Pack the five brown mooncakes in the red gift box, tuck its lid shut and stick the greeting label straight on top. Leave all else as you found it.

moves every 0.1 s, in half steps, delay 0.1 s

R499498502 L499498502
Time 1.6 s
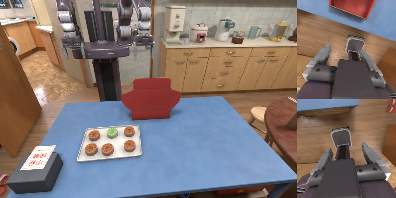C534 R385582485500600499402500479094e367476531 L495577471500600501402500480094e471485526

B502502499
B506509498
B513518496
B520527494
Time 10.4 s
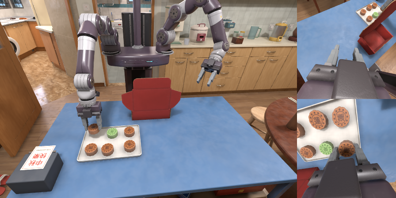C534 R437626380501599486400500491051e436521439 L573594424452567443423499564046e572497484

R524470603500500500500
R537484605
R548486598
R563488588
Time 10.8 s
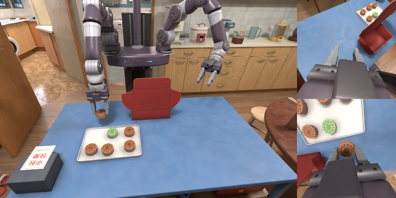C534 R444621401501599485400500491051e441507448 L573594425452567443423500564046e572497484

R578490579
R589492565
R595494554
R600494548
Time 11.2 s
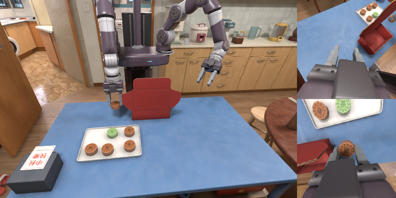C534 R462619414501599485400500491051e452502455 L573594425452567443423499564046e572497483

R602494545
R601496543
R601496543
R602496542500500500500
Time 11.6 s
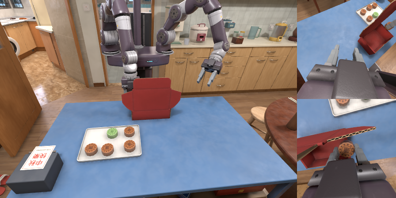C534 R484618423501599486400500491051e465502462 L573594424452567443423499564046e572497483

R604496543
R604496543
R599494542
R584494535
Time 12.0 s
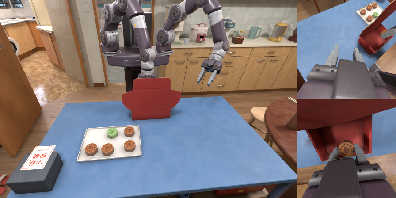C534 R505618432500599485400499492051e478504468 L573594424452567443423499564046e572497483

R566496529
R538498517
hold
hold
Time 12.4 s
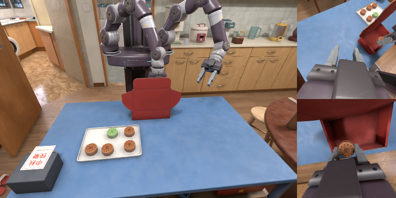C534 R515617435501599486400500491051e482505471 L573594425452567443423499564046e572497483

hold
hold
R507518498500498500500
R512538494
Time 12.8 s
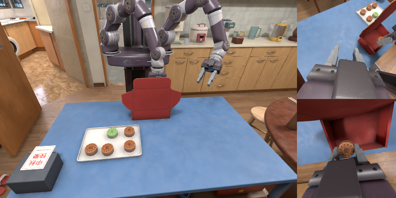C534 R515619435501599486400500491051e483506470 L573594425452567443423500564046e572497483

R511558493501498498500
R507566495
R500560500
R499548502
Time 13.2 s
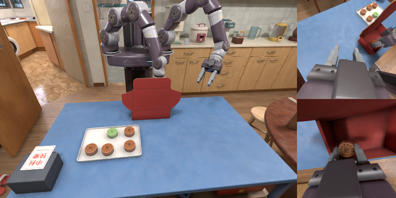C534 R517632433501599487400500490051e488517466 L573594424452567443423499564046e572497483

R499540502
R496536502500500500507
R496520502
R499506502
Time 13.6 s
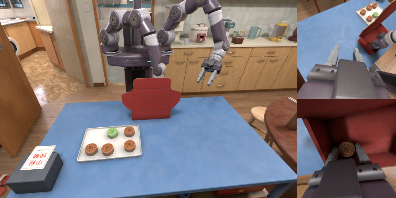C534 R517639433501599487400500490058e489523465 L573594424452567443423499564046e572497484

hold
R499494502
R499470502
R496442502
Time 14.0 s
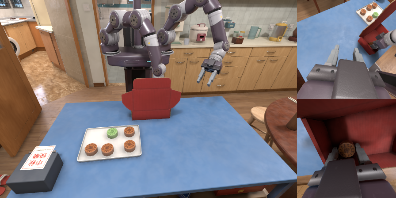C534 R517637433502599487400500490058e489521465 L573594424452567443423499564046e572497483

R486414505
R471404508
R441424497
R413456485502500501504
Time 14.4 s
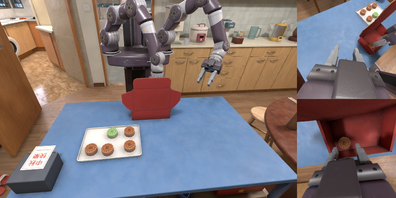C534 R511620434502599486401501490058e481506469 L573594425452567443423499564046e572497483

R396484474
R391498470
R389502469502500501500
R387502470504500501505
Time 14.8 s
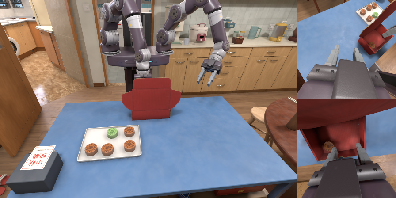C534 R489618427502599488401501490062e468502464 L573594424452567443423499564046e572497483

R387504470
R388504468
R390504465
R394504457
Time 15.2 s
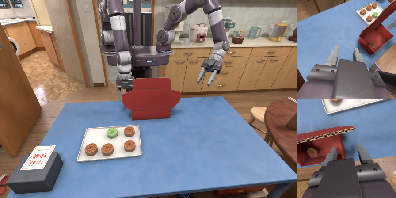C534 R466619420502599489401501490067e455501458 L573594425452567443423499564046e572497484

R402506443
R413506429497502500500
R428504413494502501500
R444504400492500501500
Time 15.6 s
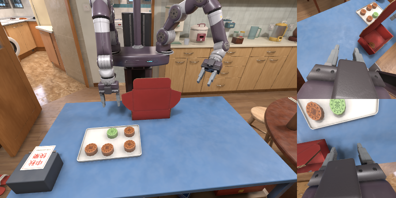C534 R449621406502599488400501490067e443505451 L573594424452567443423500564046e572497484

R461504391490500500500
R472504389490500500500
R478504386489500501500
R480504386487500500500
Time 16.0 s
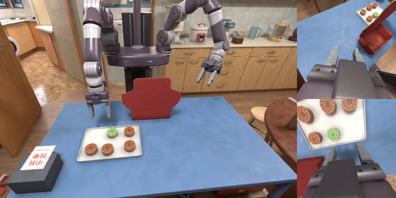C534 R442621383502598482401500490067e439516442 L573594424452567443423500564046e572497484

R482504384487500500500
R484504388488500499500
R487504403488500499500
R488502425490500500500
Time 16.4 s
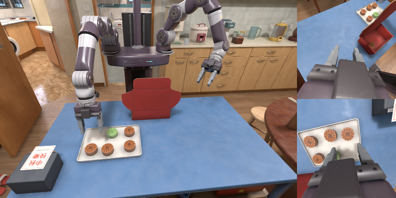C534 R439622360503597476401501490067e437532434 L573594424452567443423500564046e572497484

R492500458
R495500486
hold
R499498502
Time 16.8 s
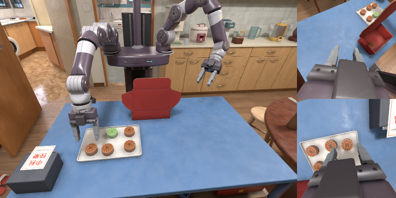C534 R438623354503596473401500490067e437538432 L573594425452567443423500564046e572497484

R499502502
R500520500498500499500
R500538500
R498546499497502500500
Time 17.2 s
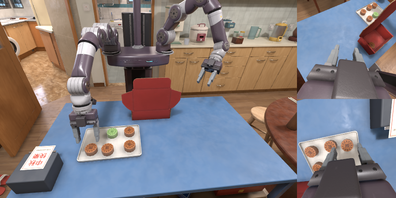C534 R438627354503596473401500490067e437541432 L573594425452567443423500564046e572497484

R499548502
R500546503
R499538502
R499520502
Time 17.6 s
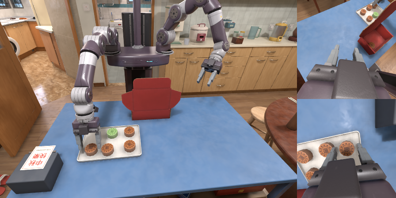C534 R438637354502596472400500491067e437549431 L573594424452567443423500564046e572497484

R498506503
hold
R499498502500500500497
hold
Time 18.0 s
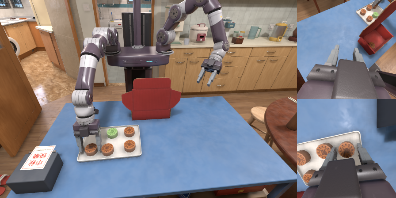C534 R438638354502596472400500491064e437550431 L573594425452567443423500564046e572497484

R500498503500500500497
hold
R498498503498500499497
R498498503
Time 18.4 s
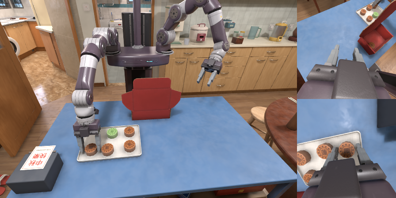C534 R438638354503596472400500491058e437550431 L573594424452567443423499564046e572497484

R499498502500500500497
hold
R500498503500500500497
hold
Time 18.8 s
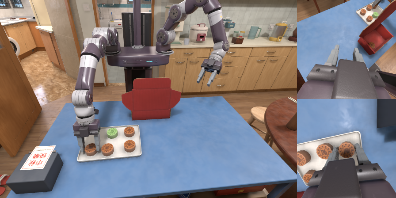C534 R438638354503596472400500491052e437550431 L573594424452567443423500564046e572497484

R498498503500500500497
hold
R498494503500500500497
R500472503
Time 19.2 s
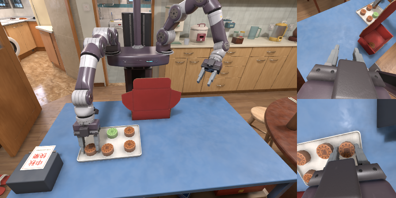C534 R438637354503596472400500491051e437550431 L573594424452567443423500564046e572497484

R499446507
R500432533504500501500
R501430564507500501500
R505452591513500500500
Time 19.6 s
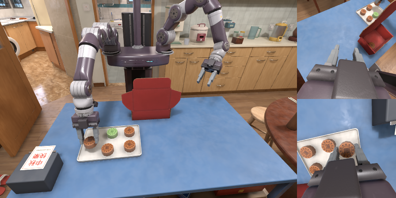C534 R439626360502597474400500491051e437533434 L573594424452567443423499564046e572497484

R505474608514500501500
R505488613516500502500
R505490613517500501500
R511490613516500500500
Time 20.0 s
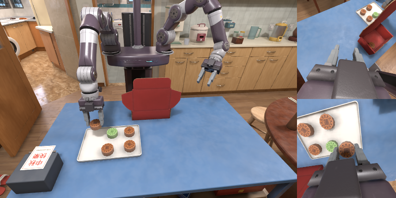C534 R440622382501599484400500491051e438517442 L573594424452567443423499564046e572497484

R518490613513500500500e514444531 Le500500500
R532490609510500500500
R545490601507500501500
R561492591502500501500
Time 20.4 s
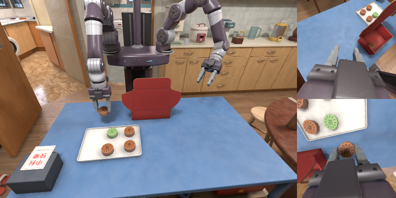C534 R447620404501599490400500491051e442506449 L573594425452567443423500564046e572497484

R572492580497500500500
R584492568493500499500
R588492559491500498500
R594492556490500497500
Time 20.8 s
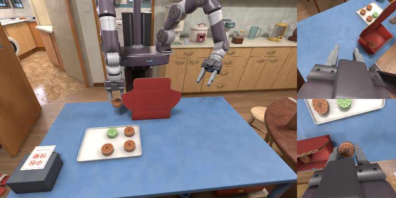C534 R464619418501599484400499491051e453500458 L573594424452567443423499564046e572497484

R593492553488500499500
R596492552487500497500
R592492552487500497500
R577494545490500497500
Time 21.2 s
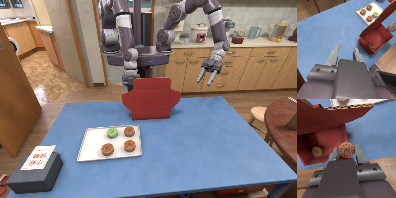C534 R483617429502597475400499491051e463501471 L573594425452567443423499564046e572497483

R560496534492500497500
R534498519
R511498509498500499500
hold
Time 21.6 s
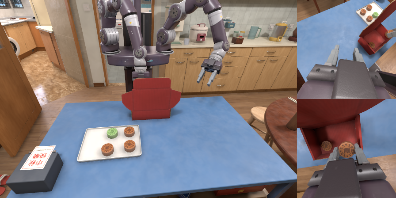C534 R492617433502596472400500491051e466503477 L573594424452567443423499564046e572497483

hold
R498518493501498498500
R497540488
R496560489
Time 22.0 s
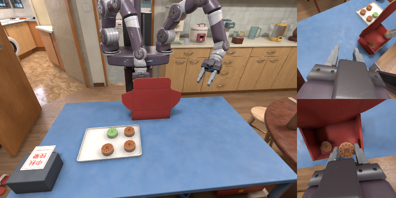C534 R492621432503596472400500490051e467506475 L573594425452567443423500564046e572497483

R496566492
R497560498
R496548502
R498540503
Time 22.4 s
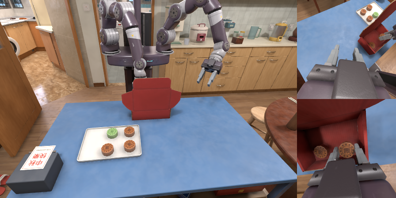C534 R492634431503596473400500490051e469517472 L573594424452567443423499564046e572497483

R498534503500500500508
R498522503
R499502502
R499474502
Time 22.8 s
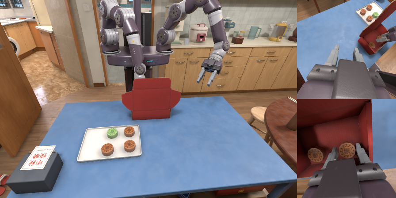C534 R492639431503596473400500490059e469522471 L573594424452567443423499564046e572497483

R499446502
R499420507
R495408509
R470422497504500501500
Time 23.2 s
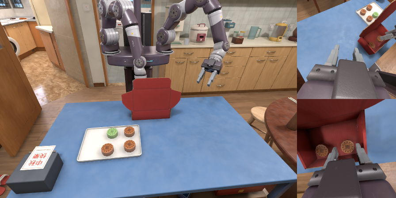C534 R492624432503596472400500490059e467508474 L573594425452567443423499564046e572497483

R442452480510500500505
R420482465513500500500
R408498456514500501504
R402504453513500503500
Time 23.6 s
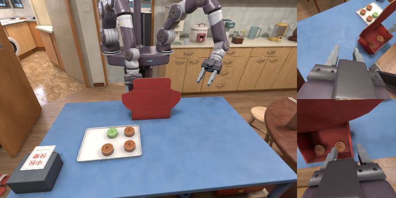C534 R477618425503598480401501490068e461500464 L573594424452567443423499564046e572497483

R403506455513500503500
R403506452512500501500
R408506448512500501500
R417506435509500502500
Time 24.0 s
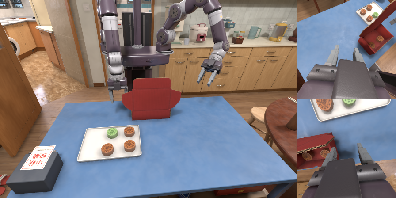C534 R457619415503599489401501490068e449502454 L573594425452567443423500564046e572497484

R430508420
R452510409
R472508399496502502500
R496508395492502501500
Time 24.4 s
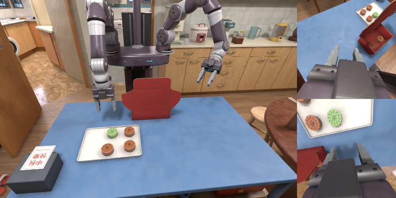C534 R447621396502600491401501490068e442510445 L573594424452567443423500564046e572497484

R513508393487500500500
R523508393486500499500
R525508393484500498500
R528508393483500499500
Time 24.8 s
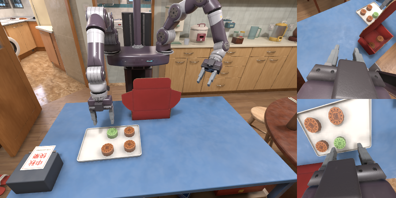C534 R451623373503599483400501490068e444523437 L573594424452567443423500564046e572497484

R527508397483500499500
R523506412486500499500
R519504431488500499500
R511500463
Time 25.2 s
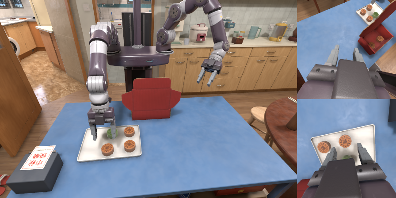C534 R456625355503597475400500490068e446540432 L573594424452567443423500564046e572497484

R504498488496500499500
R500498500
hold
R499502502
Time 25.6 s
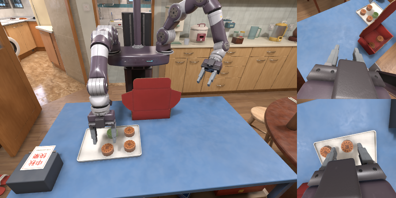C534 R456625353503596473400500490068e446542432 L573594425452567443423500564046e572497484

R500518503
R501538506497500500500
R501548506
R499548504
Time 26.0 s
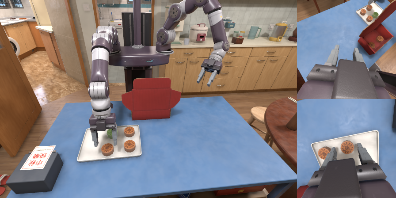C534 R457632353503596472400500490068e447547432 L573594424452567443423499564046e572497484

R499542502
R498538503
R498524503
hold
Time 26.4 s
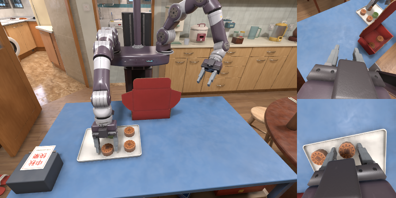C534 R457640353503596472400500490068e447554432 L573594424452567443423499564046e572497484

hold
R498496503500500500497
hold
R499498502500500500497
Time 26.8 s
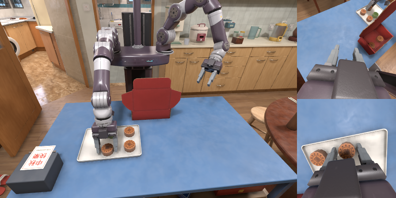C534 R456639353503596472400500490065e447554432 L573594425452567443423500564046e572497484

hold
R500498503500500500497
hold
R498498503500500500497
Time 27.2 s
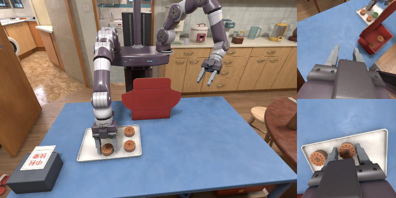C534 R457640353503596472400500490059e447555432 L573594424452567443423499564046e572497484

R498498503
R498498503500500500497
hold
R498498503500500500497
